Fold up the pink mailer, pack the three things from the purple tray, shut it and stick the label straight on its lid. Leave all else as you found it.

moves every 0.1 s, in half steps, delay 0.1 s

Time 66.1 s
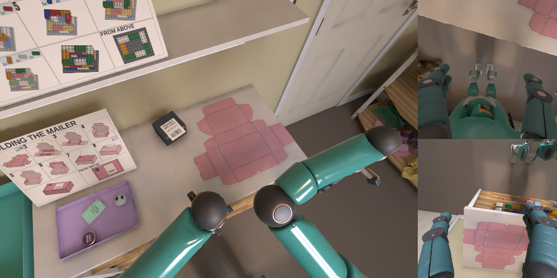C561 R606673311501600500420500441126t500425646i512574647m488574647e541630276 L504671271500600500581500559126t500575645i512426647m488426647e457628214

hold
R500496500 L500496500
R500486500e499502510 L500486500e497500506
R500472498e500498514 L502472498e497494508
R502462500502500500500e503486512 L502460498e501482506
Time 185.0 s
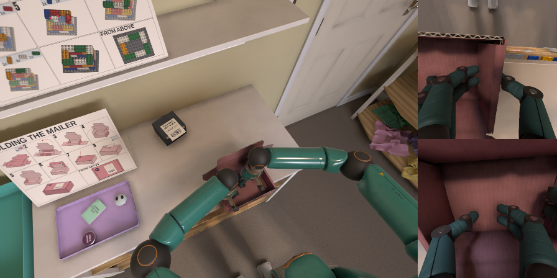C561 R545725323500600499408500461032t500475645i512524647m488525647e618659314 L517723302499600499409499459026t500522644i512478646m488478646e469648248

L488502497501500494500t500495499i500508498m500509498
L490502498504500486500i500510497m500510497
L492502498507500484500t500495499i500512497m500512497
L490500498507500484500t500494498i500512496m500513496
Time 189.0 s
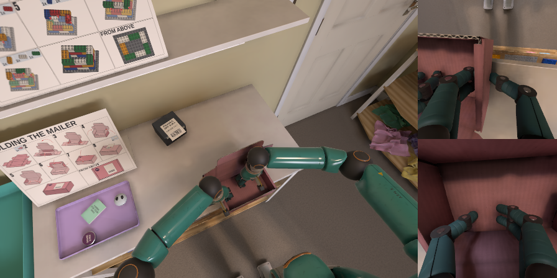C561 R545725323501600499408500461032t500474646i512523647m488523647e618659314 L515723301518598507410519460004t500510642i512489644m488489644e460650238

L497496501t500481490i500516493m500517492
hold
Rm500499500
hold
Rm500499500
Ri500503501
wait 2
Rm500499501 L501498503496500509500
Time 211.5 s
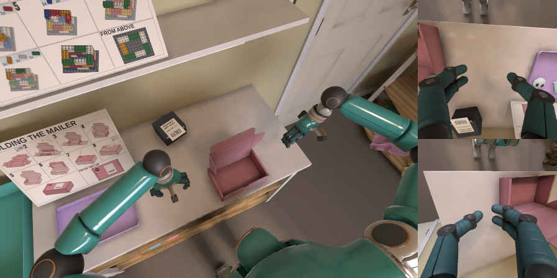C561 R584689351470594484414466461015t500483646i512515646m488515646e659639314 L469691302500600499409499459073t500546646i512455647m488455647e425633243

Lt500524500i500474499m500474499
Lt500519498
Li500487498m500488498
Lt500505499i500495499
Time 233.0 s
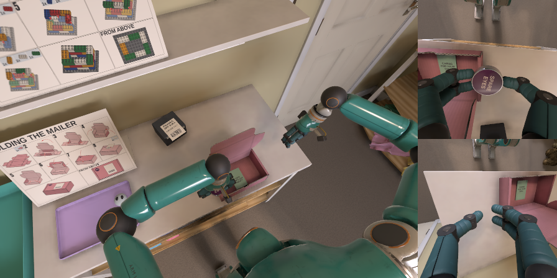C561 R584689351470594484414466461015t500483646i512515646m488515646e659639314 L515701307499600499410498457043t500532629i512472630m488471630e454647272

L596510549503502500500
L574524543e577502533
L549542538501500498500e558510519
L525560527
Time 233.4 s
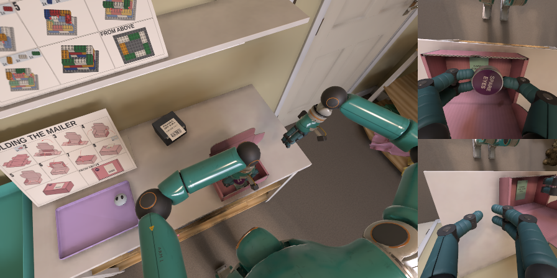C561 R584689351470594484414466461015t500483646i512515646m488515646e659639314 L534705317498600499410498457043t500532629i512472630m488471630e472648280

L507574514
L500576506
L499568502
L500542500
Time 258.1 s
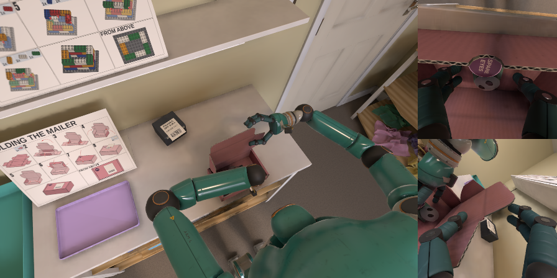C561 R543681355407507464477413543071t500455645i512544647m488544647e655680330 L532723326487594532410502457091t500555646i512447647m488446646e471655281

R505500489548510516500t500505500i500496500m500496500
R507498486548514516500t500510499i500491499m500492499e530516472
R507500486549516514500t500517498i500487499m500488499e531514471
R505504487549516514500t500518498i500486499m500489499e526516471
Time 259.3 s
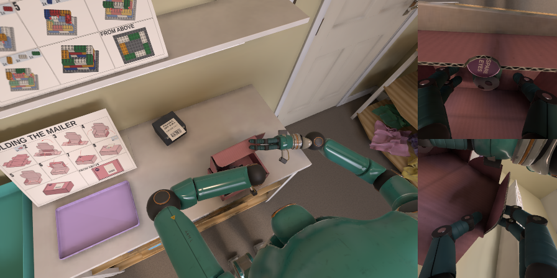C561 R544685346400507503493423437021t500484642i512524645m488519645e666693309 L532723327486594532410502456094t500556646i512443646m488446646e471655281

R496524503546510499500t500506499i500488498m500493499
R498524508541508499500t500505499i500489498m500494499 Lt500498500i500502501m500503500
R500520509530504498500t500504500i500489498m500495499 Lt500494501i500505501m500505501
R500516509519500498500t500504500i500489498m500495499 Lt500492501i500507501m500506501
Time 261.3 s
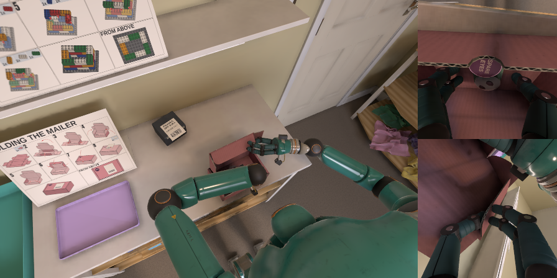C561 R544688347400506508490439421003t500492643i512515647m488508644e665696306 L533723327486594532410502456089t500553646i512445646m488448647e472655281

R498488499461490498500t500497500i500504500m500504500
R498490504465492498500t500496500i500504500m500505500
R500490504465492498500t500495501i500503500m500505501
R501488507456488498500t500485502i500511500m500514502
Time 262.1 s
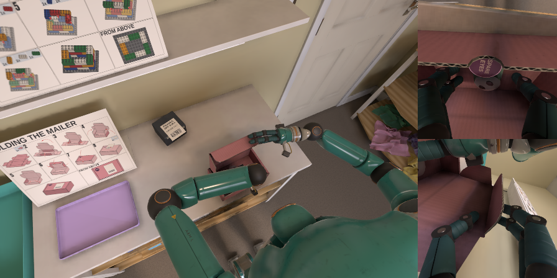C561 R544682350401508486495402481042t500471646i512533646m488528647e664687318 L533723327486594532410502456090t500553646i512445646m488448647e472655281

R563500530487498498500t500505500i500494500m500495500
R563502534480502490500t500512500i500488500m500488500
R549504536464502482500t500512500i500488500
R537508537453504478500i500488500m500495500
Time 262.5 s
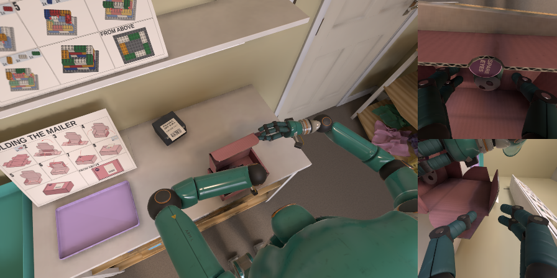C561 R556682355402511485489401495035t500474646i512529646m488525647e669684318 L533723327486594532410502456090t500553646i512445646m488448647e472655281

R533512537449504476500t500505500i500496500m500495500
R534514535448504474500i500496500m500496500e515448528
R534514535447504473500t500502499i500499500m500499500e511448528
R521516529448504474500t500508497i500493498m500495498e500458527
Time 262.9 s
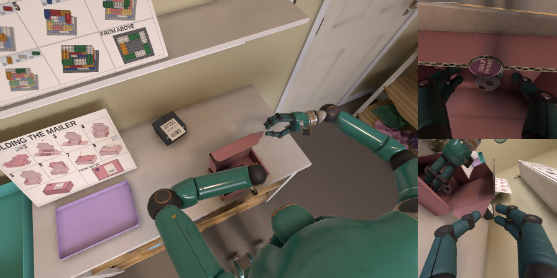C561 R564684363404522482473410534023t500480646i512522646m488519646e673674323 L533723327486594532410502456090t500553646i512445646m488448647e472655281

R508520520448506474500t500502500i500499500m500499500e491466527
R500522513448506474500t500506499i500496499m500495499e486470527
R498522513448504474500t500497501i500500501m500501501
R498522513449504472500t500497501
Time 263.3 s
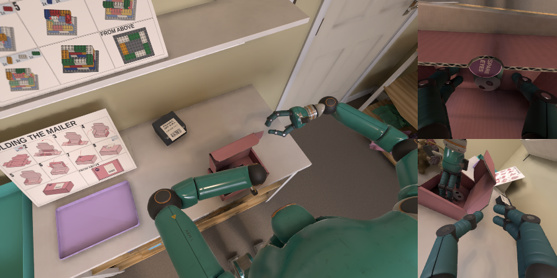C561 R566688367408531475460437567015t500485644i512518646m488516646e672666328 L533723327486594532410502456090t500553646i512445646m488448647e472655281

R497522510449506472500
R498524508447506471500
R497524510448506474500
R489522517455504477500
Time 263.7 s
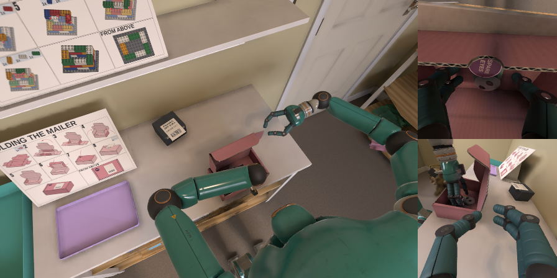C561 R566693369414537465455477586019t500481645i512518646m488518646e666662334 L533723327486594532410502456090t500553646i512445646m488448647e472655281

R477524522463504479500
R452522516480502487500
R433518504e441508519
R451510500e465502511
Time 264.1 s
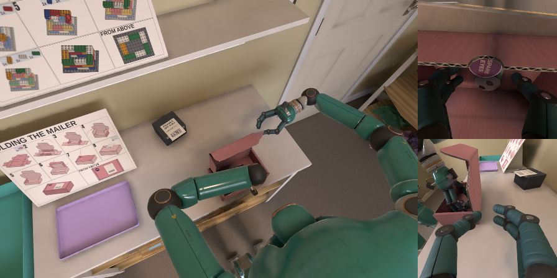C561 R559698372418538458456502590020t500481645i512518646m488518646e654663339 L533723327486594532410502456090t500553646i512445646m488448647e472655281

hold
R499502502
hold
hold
hold
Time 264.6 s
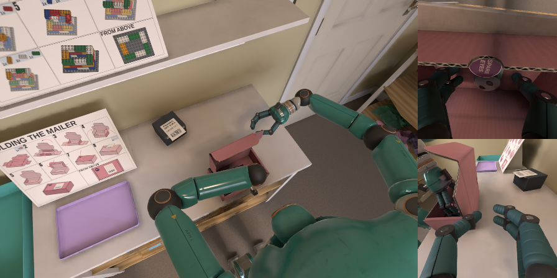C561 R555699372417538459456502590020t500481645i512518646m488518646e650663341 L533723327486594532410502456090t500553646i512445646m488448647e472655281

R500502500
hold
R500502500
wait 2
R502500487
R504500475
R510498467
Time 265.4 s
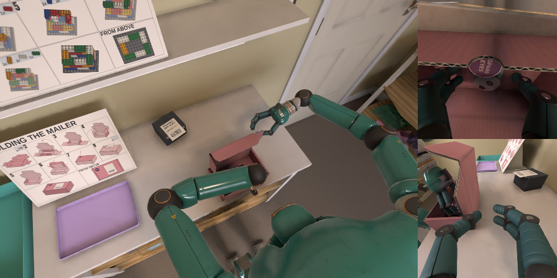C561 R555699371417538459456502590020t500481645i512518646m488518646e651664340 L533723327486594532410502456090t500553646i512445646m488448647e472655281

R516498463
R514498460t500499500
R507500456
R498500456
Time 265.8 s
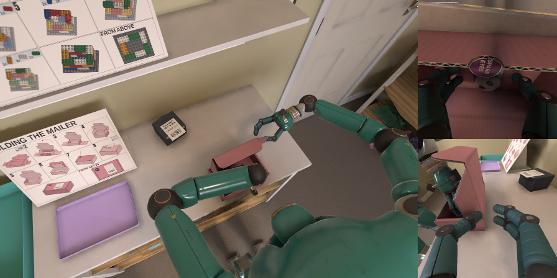C561 R558699363417538459456502590018t500482645i512518646m488518646e659664337 L533723327486594532410502456090t500553646i512445646m488448647e472655281

R490500461t500497501
R483500471
R476500481t500494502
R472500497e481498511
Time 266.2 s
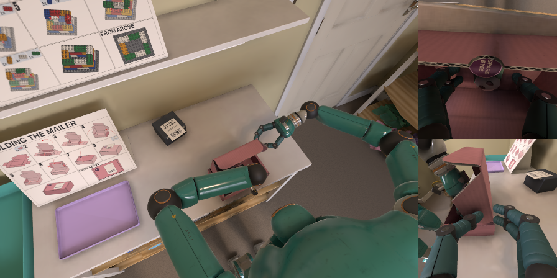C561 R556699355417539459456501590017t500484644i512518646m488518646e662664335 L533723327486594532410502456090t500553646i512445646m488448647e472655281

R472500511t500500501i500496500m500496500
R470502507t500503501m500495500
R464502495t500505500i500495500
R461502489t500505500i500495500m500495500
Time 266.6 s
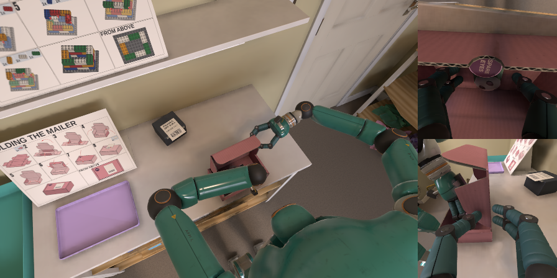C561 R551698355418538458455502589016t500482646i512516646m488515647e658664337 L533723327486594532410502456090t500553646i512445646m488448647e472655281

R459502488t500499500i500495500m500495500
R456502489t500500501i500499500m500499500
R460502491t500506498i500497499m500497499
R476502494t500514494i500494497m500493496
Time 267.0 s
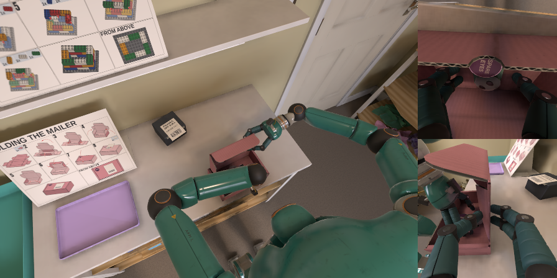C561 R542699352418538458455502589011t500484646i512512647m488511647e651666339 L533723327486594532410502456090t500553646i512445646m488448647e472655281

Rt500516492i500491495m500490495
Rt500508497i500494498m500495498
Ri500494498m500495498
hold
Rt500506498i500495499m500496499
R503500504t500502499i500498499m500499499
R506500505t500499500i500501500m500501500
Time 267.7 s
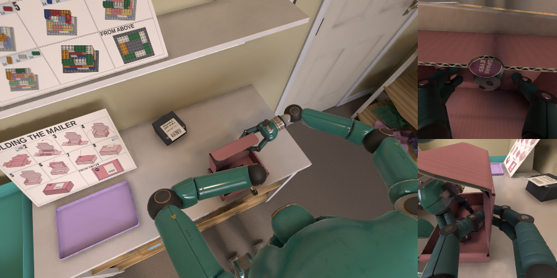C561 R540699352417538458456502590005t500488645i512511646m488510645e651666339 L533723327486594532410502456090t500553646i512445646m488448647e472655281

R508500506t500498500i500502500m500502500
R512502506t500497500i500504500m500503500 L498510495i500502501m500499500
R529502513t500497500i500505500m500505500 L500476491490500502500t500502500i500501501m500498500
R548500520t500496499i500505500m500506500 L503436481485500499500t500503500i500501501m500497500
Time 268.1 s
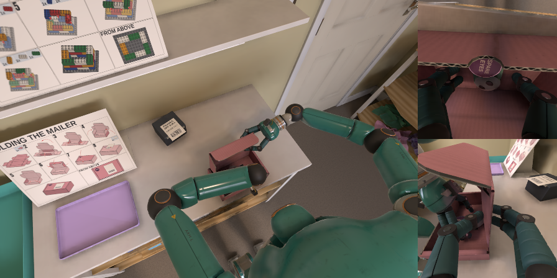C561 R541699353417538458456502590010t500485645i512513646m488512646e652666339 L533723327486594532410501456090t500553646i512444646m488447647e472655281

R562498520t500496500i500504500m500505501e539486490 L503408472480498494500t500503500i500499501
R568498517t500494500i500504500m500505501e544480489 L499412454474498489500i500499500
R572486517502500492500t500492500i500507500m500508500 L477432443476500486500
R571468518506500483500t500494500m500507500 L449452436482500482500
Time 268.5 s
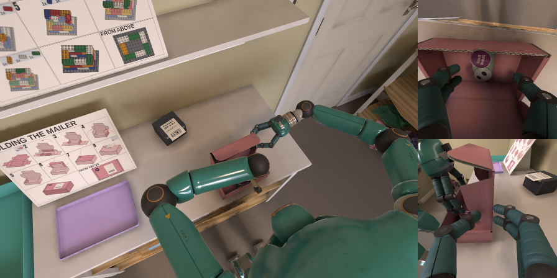C561 R554698357417538459456501590022t500479645i512519646m488518646e660663337 L533706320491598518411500455095t500556646i512444647m488445647e469647282

R565442522515500471500 L422474438490500479500
R554428523518498464500i500502500 L400492440496500478500
R531450514513498475500 L392498443499500479500
R512486504 L392498443501502480500
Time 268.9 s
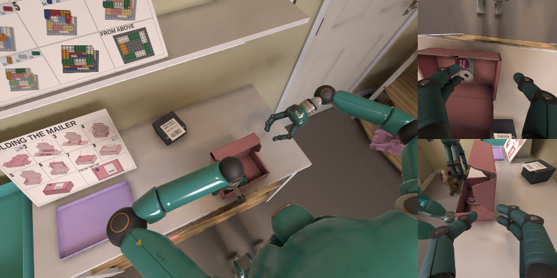C561 R569686362426557463456501590034t500474645i512524646m488525646e669647337 L517699306506599510411509455095t500557646i512444646m488445647e450643261

R502502501498500499500 L394498444501502480500e447456343
L403496448501500480500
L439498469
L479502489500500496500
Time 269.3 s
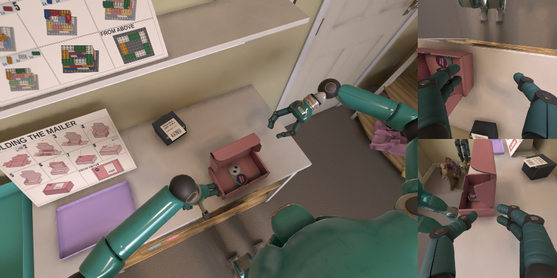C561 R570684362429560464456502590034t500474645i512525646m488525646e669644337 L495698294521597511413523456095t500557646i512444646m488445647e438634228

L499502502
L501500503
hold
Lt500503500i500497501m500497500
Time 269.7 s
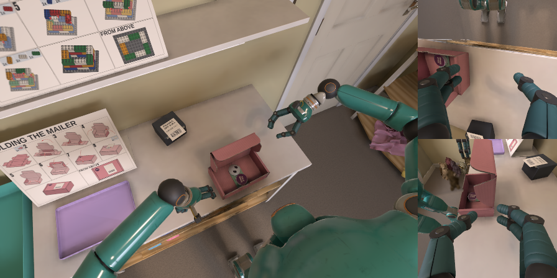C561 R570684362429560464456502590034t500474645i512525646m488525646e669645337 L492698293523597511414525456095t500557646i512444646m488445647e438633224

Lt500509501i500491501m500491500
Lt500514500i500489501m500485500
Lt500513500i500489500m500485499
Li500490499m500490499
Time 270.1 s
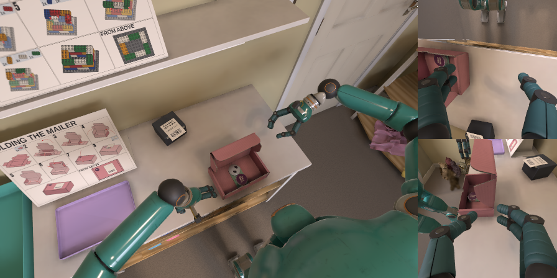C561 R570684362429560464456502590034t500474645i512525646m488525646e669645337 L492698293523597511414525456117t500568646i512434647m488433647e438633224

Lt500505499
hold
hold
R485482508488496483500 L497502510t500496500i500505500m500505500
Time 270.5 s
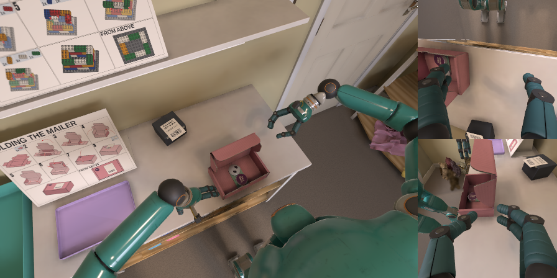C561 R570684362429560464456502590034t500474645i512525646m488525646e669645337 L492698293523597511414525456126t500574645i512426646m488426646e438633224

R471464517476492463500 L495504518501500498500t500487500i500513500m500513500
R465456520472490454500 L492506521502500496500i500512500m500512500
R466456519472488454500 L492506521502500496500t500490500i500511500m500511500
R469456516473488455500 L492502521502500496500t500493500i500511500m500512500
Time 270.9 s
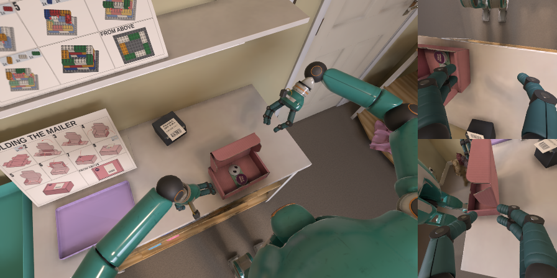C561 R564676366451568446455534583034t500474645i512525646m488525646e647638348 L491699297525596511414527456105t500562646i512440647m488439647e438635226

R469458513475490456500 L494502520502500496500t500495500i500512500m500512500
R452470498475492460500 L494504520502500496500t500495500i500511500m500512500
R433486477478492464500 L494504521502500496500t500494500i500512500m500512500
R415502459483492471500 L492504521502500496500t500493500i500512500m500512500
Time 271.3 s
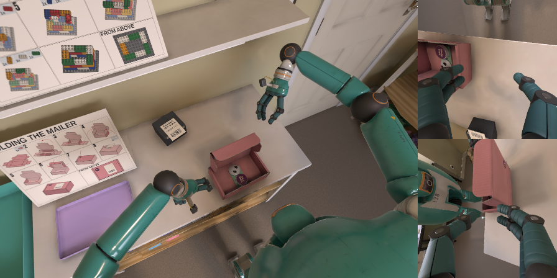C561 R556669366473567431462558572034t500474645i512525646m488525646e624633350 L490700301527596512415530457087t500556646i512452647m488452647e439636228

R404508447487494478500 L492504521502500496500t500491500i500512500m500512500
R401512443493498487500 L494504520502500496500t500491500i500512500m500512500
R401514443 L495504522502500496500t500491500i500512500m500512500
R406514446 L495506527500500496500t500491500i500512500m500512500
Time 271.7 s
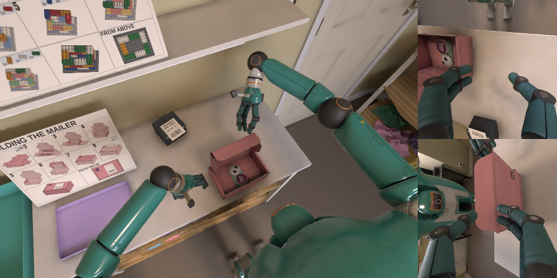C561 R535671354485564425469569565034t500474645i512525646m488525646e597633345 L489701305530595513416533457063t500546646i512466647m488466647e439638230

R416518448 L494508530498500495500t500490500i500505500m500505500
R447526459e466506483 L494508530496500494500t500488500i500506500m500505500
R478532473e498512499 L494508530496500494500t500488500m500503500
R495522488e509512505 L494508533498500495500t500495500i500501500m500501500
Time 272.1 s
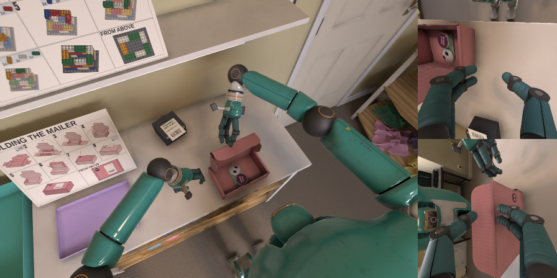C561 R520675344485565425469569566034t500474645i512525646m488525646e585634338 L487702312534593512417536457041t500533646i512475647m488475647e440641235

R499510497e504506505 L495510531498498495500t500493498i500507498m500507498
R500502500500500500500e503500504 L494508530496498494500t500496500i500501500m500501500
L494508530496500494500t500493498i500504499m500504499
L494508530498500495500t500488497i500508498m500508498
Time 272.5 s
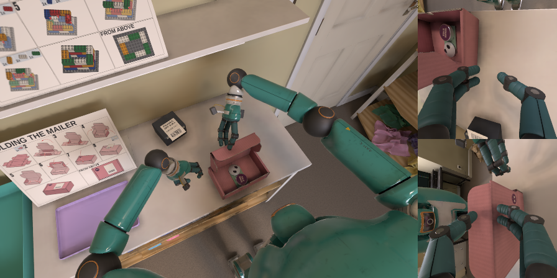C561 R520678343485564425469569566034t500474645i512525646m488525646e586636339 L486704319538592510419538455030t500526645i512479646m488479646e442644241

L494508530498500495500t500499500i500498500m500498500
L494508533498500495500i500496501m500496501
L495510531498500495500
L498512530499498493500
